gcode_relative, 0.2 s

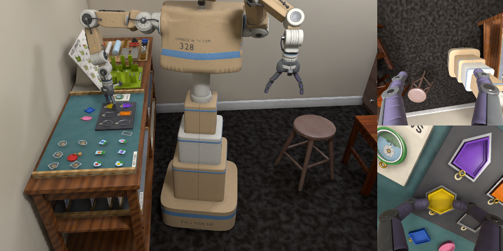R 64 -520 26, 0 0 -100, 76 65 0, 40, tips 0 -28 130, 0 29 130. L 358 387 345, 0 0 -100, 0 -100 0, 126, tips 0 75 146, 0 -74 147. Base. Camera 1671 144 1070, -81 -11 -58, -12 99 -1

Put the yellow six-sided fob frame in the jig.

T1 G91 G1 X0.0 Y0.0 Z0.0 A0.0 B0.0 C0.0 S39.8
T1 M100 (thumb) 0.0 -4.9 1.4
T1 M100 (index) 0.0 4.7 0.8
